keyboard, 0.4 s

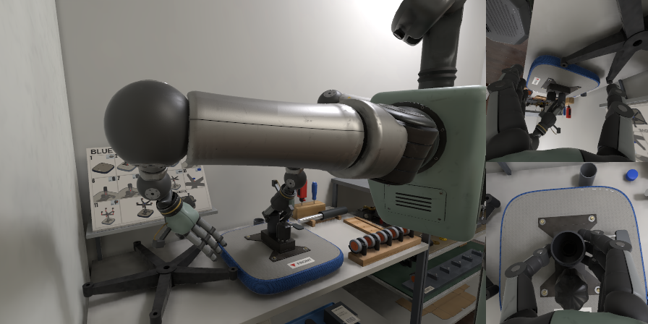R 117 401 997, -25 82 52, 89 -2 46, 42, tips 0 -29 144, 23 25 146, 0 31 147, -23 25 146. L -132 345 691, 33 84 43, -80 0 60, 126, tips 0 76 145, 23 -74 147, 0 -74 147, -23 -74 147. Base. Camera 568, 0 17 99, 100 2 0

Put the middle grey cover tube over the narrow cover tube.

R> d1 f12 s1 x15
